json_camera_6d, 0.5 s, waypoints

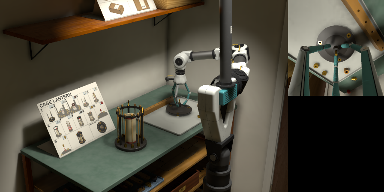R 224 50 2611, 0 92 39, 42 -35 84, 43, tips 0 -28 199, 24 14 199, -25 14 199. Base. Camera 1108, 0 -92 -38
{"arm": {"position": [0.224, 0.050, 2.611], "rotation": [-0.909, -0.159, 0.385, 0.417, -0.352, 0.838], "gripper": 0.043, "thumb": [0.000, -0.028, 0.199], "index": [0.024, 0.014, 0.199], "middle": [-0.025, 0.014, 0.199]}, "base": [0.000, 0.000, 0.000]}

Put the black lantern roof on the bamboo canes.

{"arm": {"position": [0.224, 0.050, 2.611], "rotation": [-0.909, -0.161, 0.385, 0.417, -0.352, 0.838], "gripper": 0.031, "thumb": [0.000, -0.022, 0.199], "index": [0.018, 0.011, 0.199], "middle": [-0.018, 0.010, 0.199]}, "base": [0.000, 0.000, 0.000]}
